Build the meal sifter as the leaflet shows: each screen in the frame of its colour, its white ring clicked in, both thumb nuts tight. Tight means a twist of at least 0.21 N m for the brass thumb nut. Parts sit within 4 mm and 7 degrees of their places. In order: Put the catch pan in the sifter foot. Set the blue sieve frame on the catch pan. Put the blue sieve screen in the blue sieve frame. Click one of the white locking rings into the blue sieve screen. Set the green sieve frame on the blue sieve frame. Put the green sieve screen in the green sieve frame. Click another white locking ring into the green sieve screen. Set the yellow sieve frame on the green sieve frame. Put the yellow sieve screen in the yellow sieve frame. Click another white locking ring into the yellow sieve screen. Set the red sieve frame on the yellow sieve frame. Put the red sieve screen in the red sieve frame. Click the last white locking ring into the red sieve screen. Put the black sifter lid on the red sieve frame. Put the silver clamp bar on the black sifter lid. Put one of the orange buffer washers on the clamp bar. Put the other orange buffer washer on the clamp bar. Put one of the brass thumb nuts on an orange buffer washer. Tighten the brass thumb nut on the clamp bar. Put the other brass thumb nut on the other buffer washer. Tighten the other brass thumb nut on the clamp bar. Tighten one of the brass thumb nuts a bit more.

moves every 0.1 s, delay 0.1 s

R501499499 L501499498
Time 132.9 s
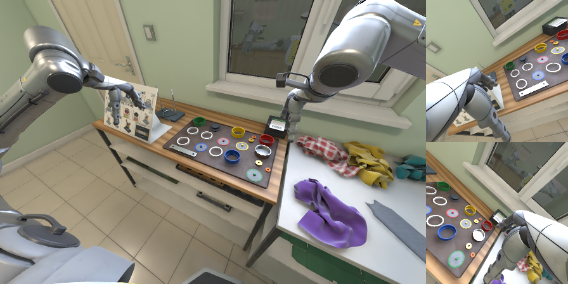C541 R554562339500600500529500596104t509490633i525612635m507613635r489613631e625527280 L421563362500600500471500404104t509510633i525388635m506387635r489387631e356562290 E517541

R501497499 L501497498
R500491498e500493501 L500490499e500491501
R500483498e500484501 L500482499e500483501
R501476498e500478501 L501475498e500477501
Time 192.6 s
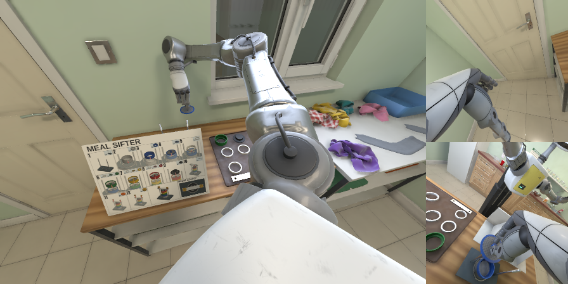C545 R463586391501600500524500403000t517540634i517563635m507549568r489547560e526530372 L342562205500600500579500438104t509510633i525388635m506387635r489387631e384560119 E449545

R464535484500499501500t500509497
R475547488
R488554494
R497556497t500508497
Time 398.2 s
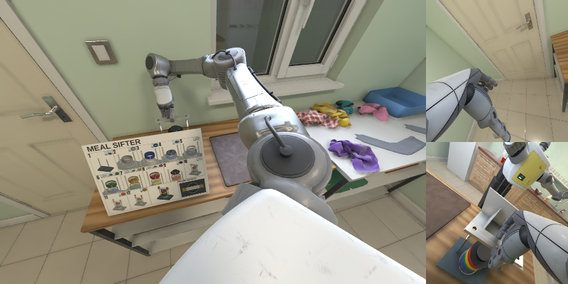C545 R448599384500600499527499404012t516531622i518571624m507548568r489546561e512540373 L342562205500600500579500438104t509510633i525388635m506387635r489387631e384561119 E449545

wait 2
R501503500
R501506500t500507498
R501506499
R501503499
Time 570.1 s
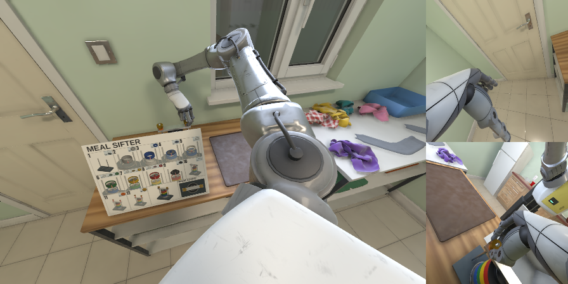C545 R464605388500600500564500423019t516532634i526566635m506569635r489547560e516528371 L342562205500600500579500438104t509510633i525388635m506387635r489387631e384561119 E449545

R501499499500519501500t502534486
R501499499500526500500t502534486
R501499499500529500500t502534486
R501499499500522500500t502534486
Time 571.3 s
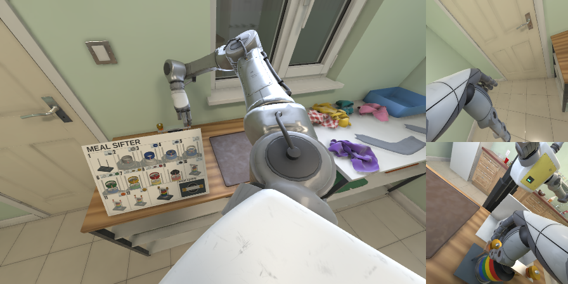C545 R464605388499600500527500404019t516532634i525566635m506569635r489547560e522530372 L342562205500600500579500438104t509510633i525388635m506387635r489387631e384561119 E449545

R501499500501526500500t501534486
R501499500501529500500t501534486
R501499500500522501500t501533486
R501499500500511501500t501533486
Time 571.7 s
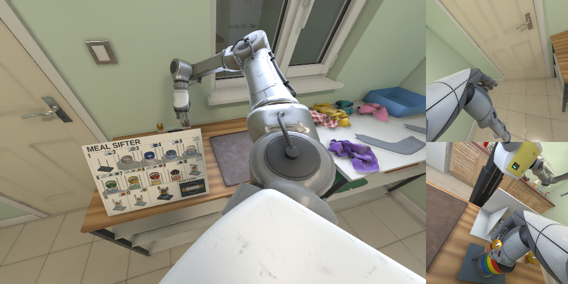C545 R464605388500600500495500400019t516532634i526566635m506569635r489547560e529530372 L342562205500600500579500438104t509510633i525388635m506387635r489387631e384561119 E449545

Rt501533486
Rt500533486
Rt500533486
Rt500533486
Rt500533486
R501499500500507500500t500533486
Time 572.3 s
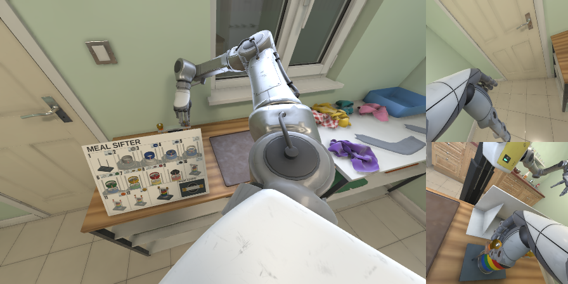C545 R464605388500600500486500401019t516532634i526566635m506569635r489547560e532530372 L342562206500600500579500438104t509510633i525388635m506387635r489387631e384561119 E449545

R501499500500519500500t500533486
R501499499500527500500t500533486e522494496
R502499499500529500500t500533486m500481491
R501499500500522500500t500533486
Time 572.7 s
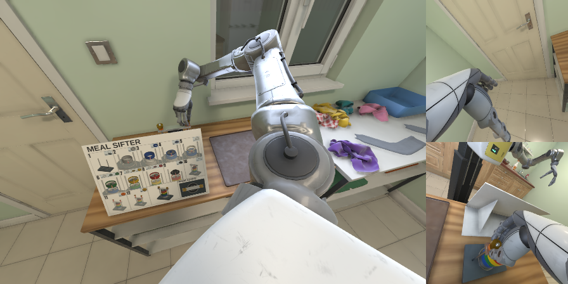C545 R464605388500600500464500407019t516532634i526566635m506569635r489547560e538529371 L342562206500600500579500438104t509510633i525388635m506387635r489387631e384561119 E449545

Rt499533486
R501499500501503501500t499533486
Rt499533486
Rt499533486
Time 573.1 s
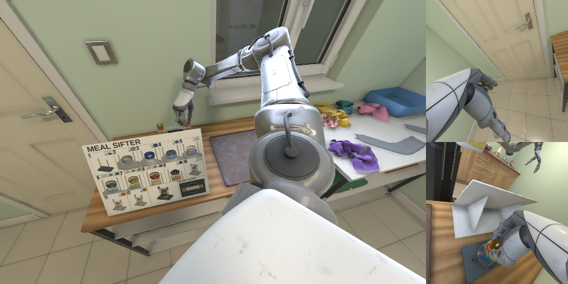C545 R464605388500600500447500415019t516532634i526566635m507569635r489547560e543527370 L342562206500600500579500438104t509510633i525388635m506387635r489387631e384561119 E449545

R501499500500500500500t499533486
Rt499533486
Rt499533486
R501499500500508500500t499533486
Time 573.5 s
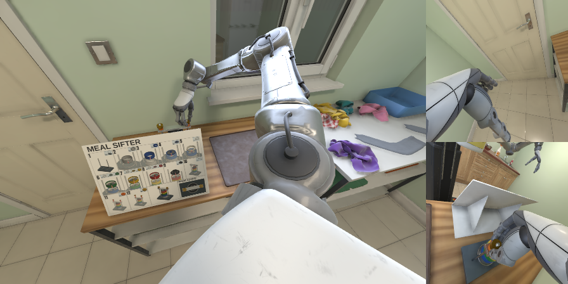C545 R464605388500600500447500415019t516532634i526566635m507569635r489547560e543527370 L342562206500600500579500438104t509510633i525388635m506387635r489387631e384561119 E449545

R501499500500519500500t499533486
R502499499501527500500t499532486
R502499499501529500500t499532486
R502499500500522501500t499532486
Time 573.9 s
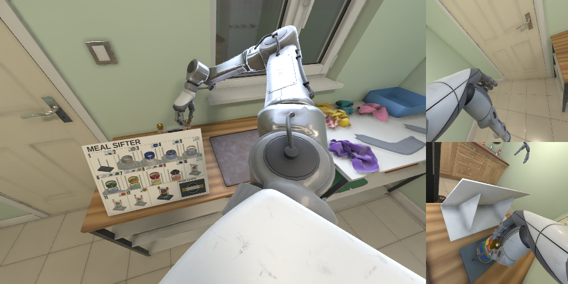C545 R464605388500600500430500429019t516533634i526566635m507570635r489547560e549526369 L342562206500600500579500438104t509510633i525388635m506387635r489387631e384561119 E449545

R501499500500511501500t499533487i497488496
Rt499532487
Rt499533487
R501499501t499533487
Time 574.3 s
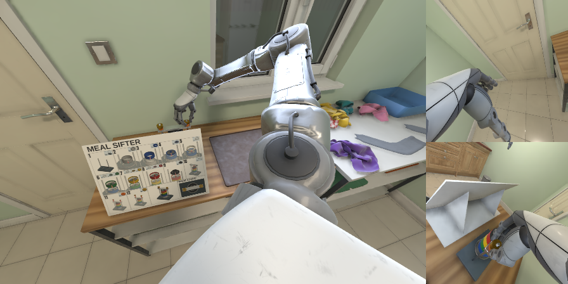C545 R464605388500600500417500444020t516532634i526565635m507571635r489547560e553525367 L341562206500600500579500438104t509510633i525388635m506387635r489387631e384561119 E449545

Rt499533487
Rt499532487
R501499500500509500500t499532486m499479490
R501499500500520500500t498532486
R501499500500520500500t498533487
Rt499533487i498489496
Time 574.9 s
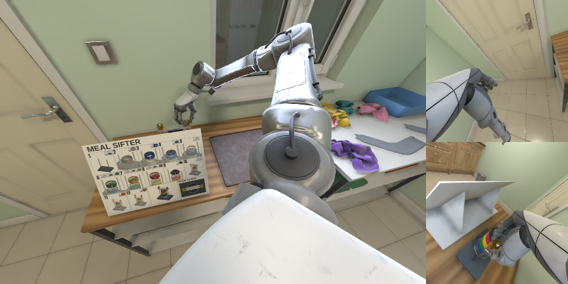C545 R464605388500600500411500454020t516532634i526565635m508571636r489547560e556525366 L341562206500600500579500438104t509510633i525388635m506387635r489387631e384561119 E449545

R500499502500504500500t498531488m498477490
Rt498530488i498491497
Rt498531488i498492497
Rt498531487
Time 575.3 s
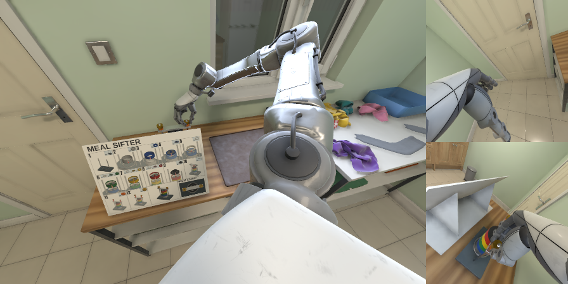C545 R464605387500600500407500462018t516534633i526563634m509572636r489547560e558524366 L341562206500600500579500438104t509510633i525388635m506387635r489387631e384561119 E449545

Rt499529489m497479491
Rt498515495i499496498m498489496
Rt500499500i499500500m500499500
Ri500501500m501500500
Rm501500500
Rt500500499i500501500m500500499
Rt500499500i499501500m500501500
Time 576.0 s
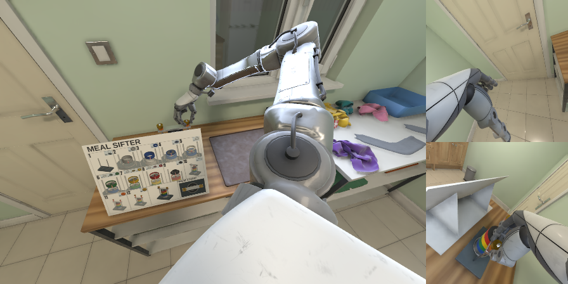C545 R464605387500600500407500463022t515531634i526565635m510574636r489547560e558524366 L341562206500600500579500438104t509510633i525388635m506387635r489387631e384561119 E449545

Rt499495500i499506500m500504499r500499501
Rt498491500i499513500m499508499r500498505
Ri500516500m498507499r500497507
Rt499495500i499511500m498503500r500497507
Ri500503500m498498500r500499506
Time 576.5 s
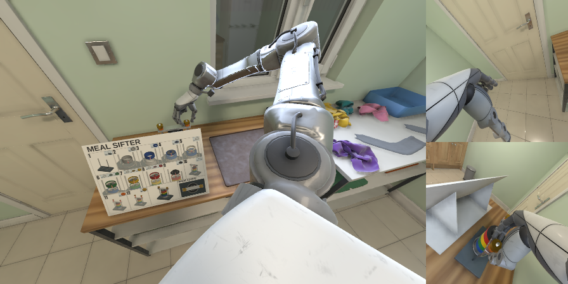C545 R464605388500600500407500463039t514524634i526577635m509581635r489545564e558524365 L341562206500600500579500438104t509510633i525388635m506387635r489387631e384561119 E449545

Rt500500501i500498501r500500504
Rr500500503
hold
Ri500499500
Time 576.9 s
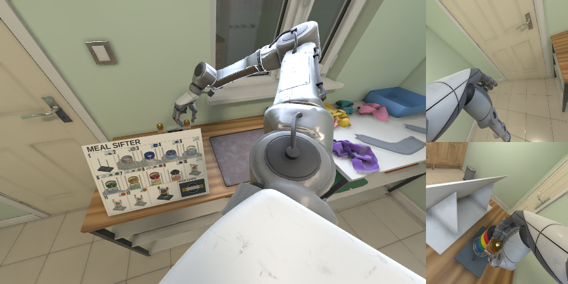C545 R464605388500600500407500463041t514522634i526580636m507579635r489544570e558524365 L342562206500600500579500438104t509510633i525388635m506387635r489387631e384561119 E449545

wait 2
R501497499
R501493499
R501487499
R501482499
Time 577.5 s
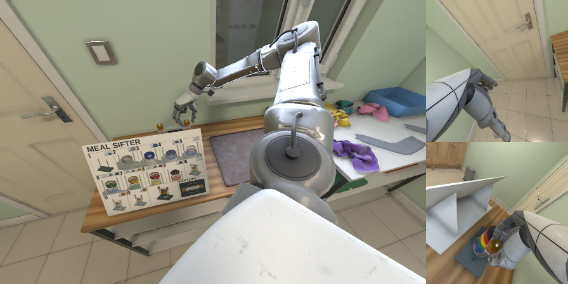C545 R464604388500600500407500463041t514522634i526579636m507579635r489543571e558524365 L342562206500600500579500438104t509510633i525388635m506387635r489387631e384561119 E449545

R501481499
R501484499
R500490500500486500500e487497504
R501496500500463500500
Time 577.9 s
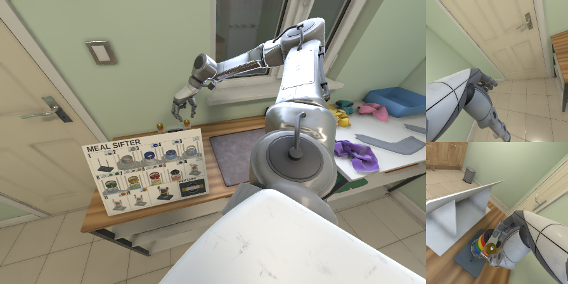C545 R464597388500600500407500463041t514522634i526579636m507579635r489543571e560522364 L342562206500600500579500438104t509510633i525388635m506387635r489387631e384561119 E449545

R500499500500448500500
R499500500500444500500
R499500499500443499500
R500499498500443499500e443505509
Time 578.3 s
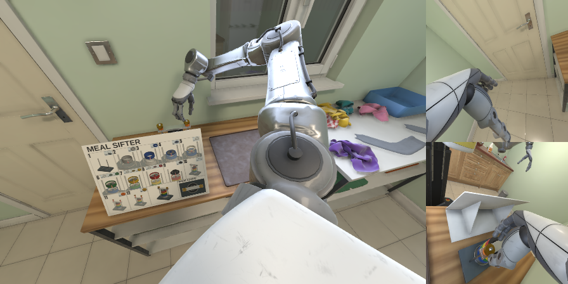C545 R464596388499600500448500414041t514522634i526579636m507579635r489543571e545524369 L341562206500600500579500438104t509510633i525388635m506387635r489387631e384561119 E449545

R501499498500443499500
R500499498501443499500
R497499498501454498500
R493499497500473498500
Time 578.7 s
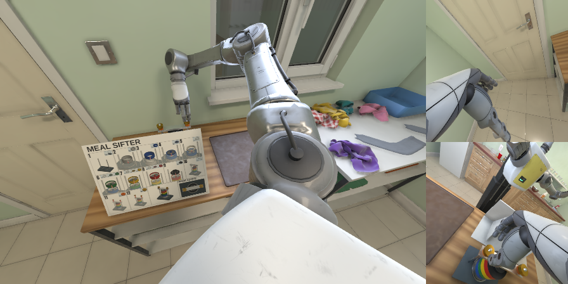C545 R464596388498600500529501404041t514522634i526579636m507579635r489543571e525525371 L342562205500600500579500438104t509510633i525388635m506387635r489387631e384561119 E449545

R489500496500483498500
R485501495500483499500
R482500494500482500500
R482499494501482500500
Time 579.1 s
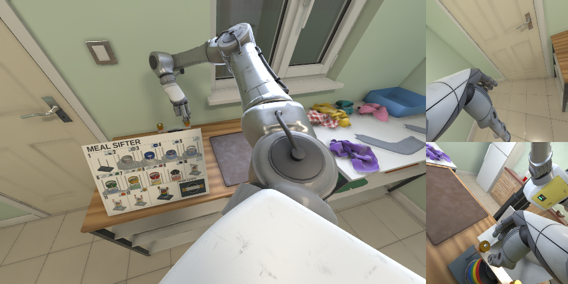C545 R459596386499600499559500419041t514522634i526579636m507579635r489543571e515526371 L342562205500600500579500438104t509510633i525388635m506387635r489387631e384561119 E449545

R482499495501482500500
R483500495500482500500
R483500494500482500500e471496493
R482500495501482500500e473496492
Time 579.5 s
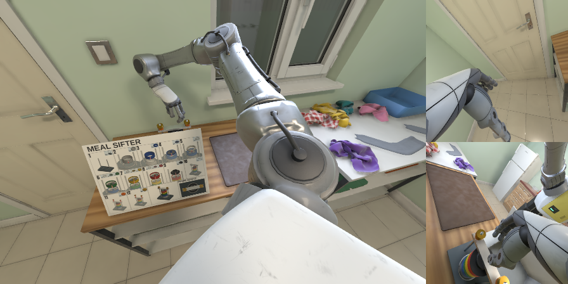C545 R451596384499600499578500438041t514522634i526579636m507579635r489543571e505525369 L342562205500600500579500438104t509510633i525388635m506387635r489387631e384561119 E449545

R482499495501482500500
R483500494500482500500
R483499494500482500500e475494490
R482499495501482500500e475491488
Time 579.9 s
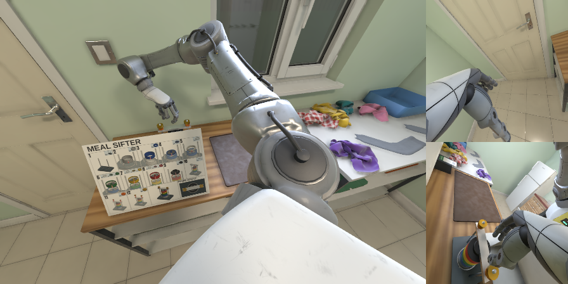C545 R444596382500600499592500461041t514522634i526579636m507579635r489543571e495524366 L342562205500600500579500438104t509510633i525388635m506387635r489387631e384561119 E449545

R484499495501483500500e478495490
R486500496500485500500e483497491
R490500497500488500500e485499493
R493499498500491501500
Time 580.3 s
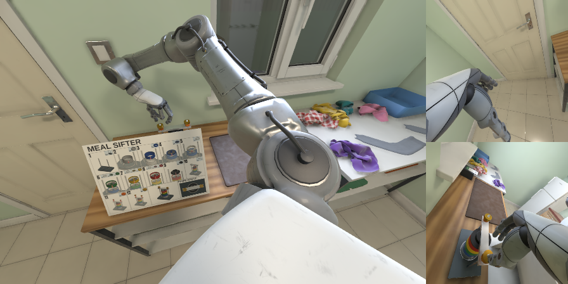C545 R436596380500600499599500485041t514522634i526579636m507579635r489543571e487521362 L342562205500600500579500438104t509510633i525388635m506387635r489387631e385561119 E449545

R496499499500494501500
R499499499
R500500499
hold
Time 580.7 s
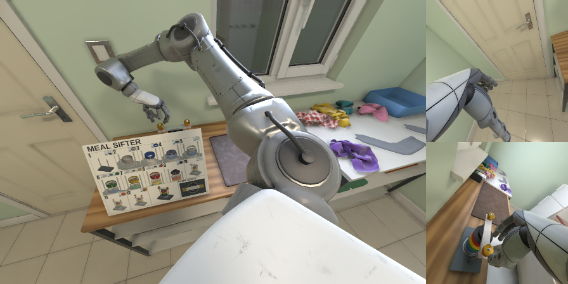C545 R433596380500600499600500494041t514522634i526579636m507579635r489543571e485520361 L342562205500600500579500438104t509510633i525388635m506387635r489387631e385561119 E449545

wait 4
R502499500
hold
hold
R502500501
R501504502
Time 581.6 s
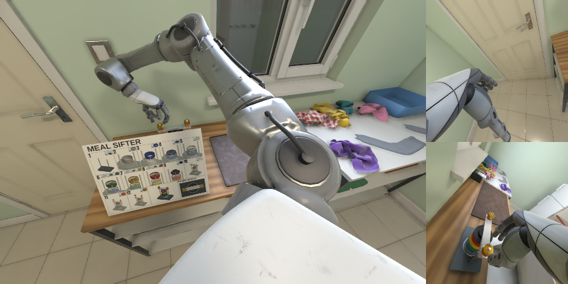C545 R433596380500600499600500494041t514522634i526579636m507579635r489543571e485520361 L342562205500600500579500438104t509510633i525388635m506387635r489387631e385561119 E449545

R500510502
R499515501
R500517501
R502514500
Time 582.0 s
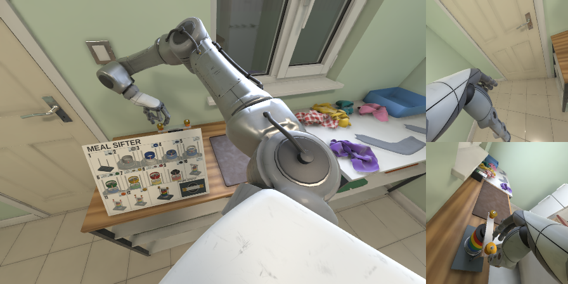C545 R433600380500600499600500494041t514522634i526579636m507579635r489543571e484522361 L342562205500600500579500438104t509510633i525388635m506387635r489387631e384561119 E449545

R502509500
hold
R502501500
hold
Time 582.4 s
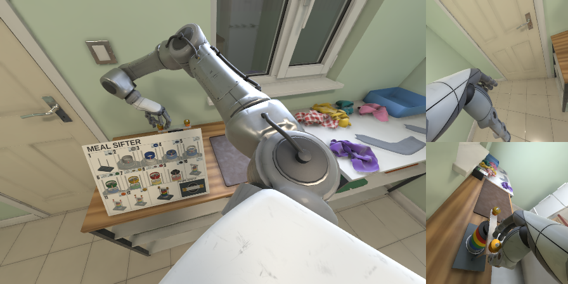C545 R433605380500600499600500494041t514522634i526579636m507579635r489543571e483525361 L342562205500600500579500438104t509510633i525388635m506387635r489387631e385561119 E449545

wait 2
Rt501504500i500496500m500497501
Rt501506500i500494500m500496501
Rm500495500
Rt501505500i500494500m500494500
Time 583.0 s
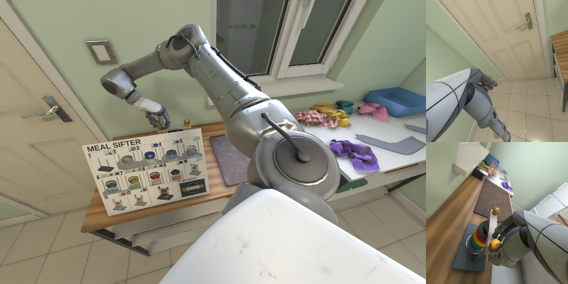C545 R433605381500600499600500494033t515526634i526574636m507576636r489543571e483525361 L342562205500600500579500438104t509510633i525388635m506387635r489387631e385561119 E449545

Rt501505500i500494500m500494500
Rt501505500i500494500m500495500
Rt500500499i500494500m500494500
Rt500502499i500498499m500498499
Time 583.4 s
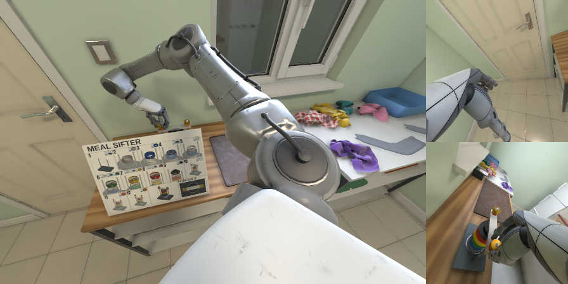C545 R433605381500600499600500494024t515529635i526569636m507570636r489543571e483525361 L342562205500600500579500438104t509510633i525388635m506387635r489387631e385561119 E449545

Rt501516496i499493498m500493497r500500499
Rt503530490i498488495m500488494r500500497
Rt504537485i497483493m499484492
Rt504535486r500500497
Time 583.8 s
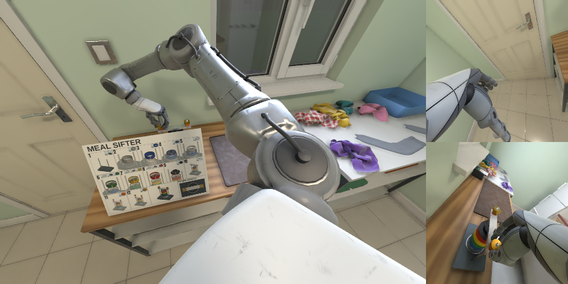C545 R433605380500600499600500494021t515531634i526567635m507569635r489543569e483525361 L342562205500600500579500438104t509510633i525388635m506387635r489387631e385561119 E449545

Rt504535486i496483494m499483493r500500497
Rt504534486m500484493r500500497
Rt504535486r500500497
Rt504535486r500501497
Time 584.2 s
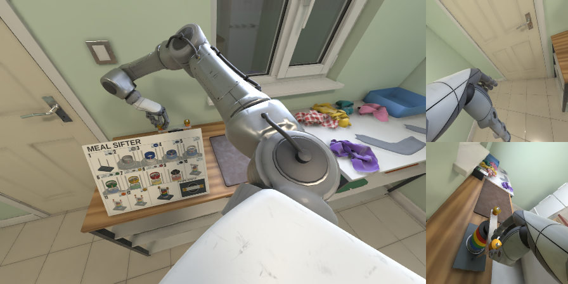C545 R433605381500600499600500494020t515532634i525567635m506568635r489543566e483525361 L342562205500600500579500438104t509510633i525388635m506387635r489387631e385561119 E449545

R502499499500506500500t504535486r500501497
R502499499500517500500t504535486r500501497
R502499499500526500500t504535486r500501498
R502499499500529500500t503535486r500501498
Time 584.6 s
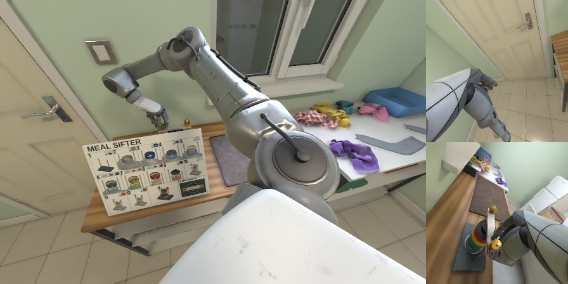C545 R433605380500600500598500479020t515532634i525567635m506568635r489544562e483526362 L342562205500600500579500438104t509510633i525388635m506387635r489387631e385561119 E449545

R502499499500529500500t503535486r500501499
R502499499500529500500t503535486r500502499
R502499499500529500500t503535486
R502499499500529501500t503535485
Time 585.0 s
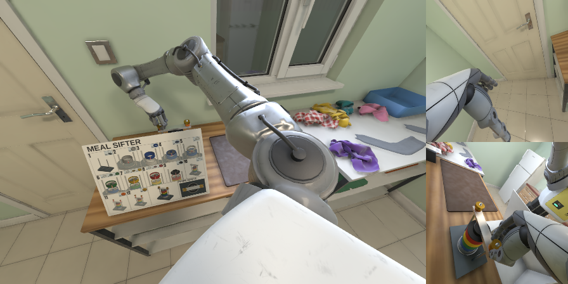C545 R433605380500600500580500441020t515532634i525567635m506568635r489546560e485532363 L342562205500600500579500438104t509510633i525388635m506387635r489387631e385561119 E449545

R502499499500529501500t503535485
R502499499500528501500t503535485
R502499499499528501500t503535486
R501499499499529501500t503535486e517502506
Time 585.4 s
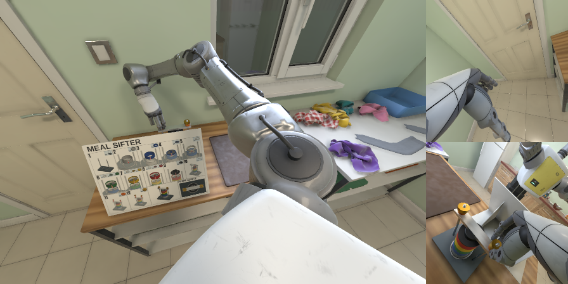C545 R433605380500600500550500413020t515532634i526567635m506568635r489547560e490535366 L342562205500600500579500438104t509510633i525388635m506387635r489387631e385561119 E449545

R501499499500529500500t503535485
R501499499500529500500t503535486
R501499499500523501500t503535485
Rt503535485
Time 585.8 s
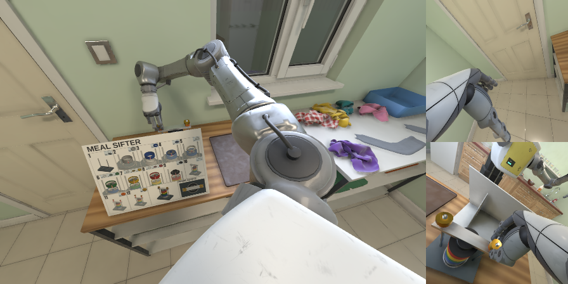C545 R433605380501600500511500401020t515532634i526567635m506568635r489547560e498535369 L342562205500600500579500438104t509510633i525388635m506387635r489387631e384561119 E449545

R501499500500503501500t503535485
Rt502534486
Rt502534486
Rt502534486i497482493
Rt502534486
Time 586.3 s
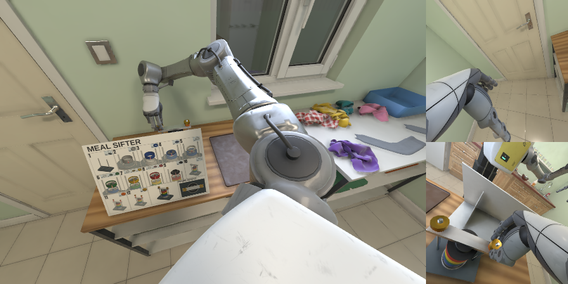C545 R433605380500600500506500400019t516532634i526567635m506568635r489547560e501535370 L342562205500600500579500438104t509510633i525388635m506387635r489387631e384561119 E449545

Rt502534486
Rt502534486
R501499499t502534486
Rt502534486
Rt502534486
Rt502534486
Rt502534486
R501499499500503500500t502534486
R501499499500512500500t502534486
R501499499500520500500t502534486
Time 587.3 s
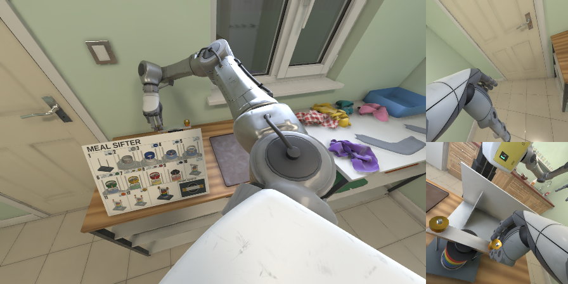C545 R433605380500600500502500400019t515532634i526566635m506568635r489547560e502535370 L342562205500600500579500438104t509510633i525388635m506387635r489387631e384561119 E449545

R501498499500516501500t502534486
Rt502534485
R500499499500502500500t502534485
R500499499500501500500t502534486
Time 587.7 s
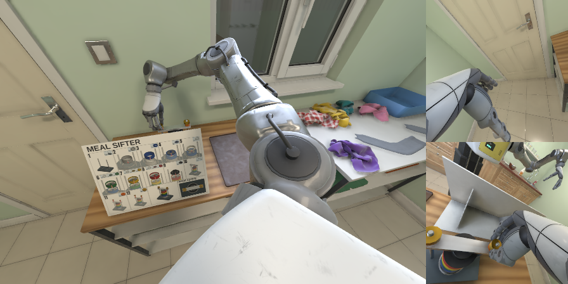C545 R433605380500600500485500401019t516532634i527567635m506568635r489547560e507534371 L342562205500600500579500438104t509510633i525388635m506387635r489387631e384561119 E449545

Rt502534486
Rt502534486
R501499499500503500500t502534486m500485493
R501499499500512500500t502534486
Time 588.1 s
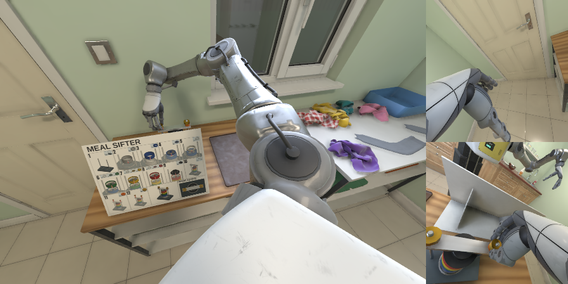C545 R433605380500600500484500401019t515532634i527566635m506568635r489547560e507534371 L342562205500600500579500438104t509510633i525388635m506387635r489387631e384561119 E449545

R501499499500520500500t502534486
R501498499500516501500t502534486
R501498499500507501500t502534486
Rt502535486
